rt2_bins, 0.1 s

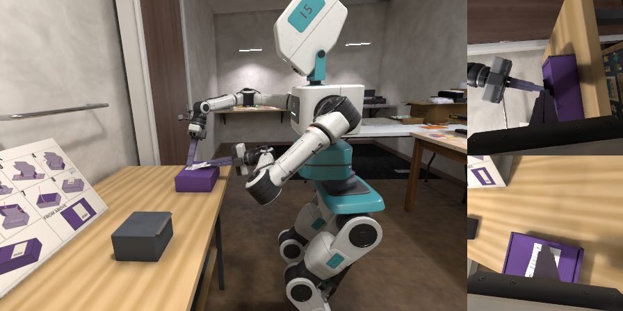R 597 -33 883, 20 37 -91, 5 -93 -37, 0. L 501 -25 883, 96 -20 -17, -18 0 -98, 0. Base. Camera 302 1004 1206, 9 -96 -27, -100 -8 -4

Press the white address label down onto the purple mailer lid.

0 128 128 128 128 128 128 255 128 128 129 128 128 128 229 128 128 128
